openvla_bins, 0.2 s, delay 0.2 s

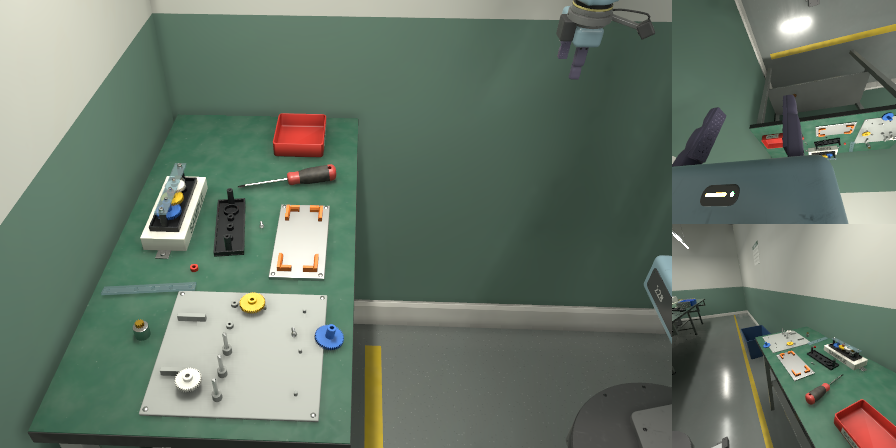R 418 -269 1061, 0 76 65, -4 65 -76, 72. Base. Camera 741, 0 -76 -65

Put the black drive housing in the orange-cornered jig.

128 128 128 128 128 128 255 137 128 128
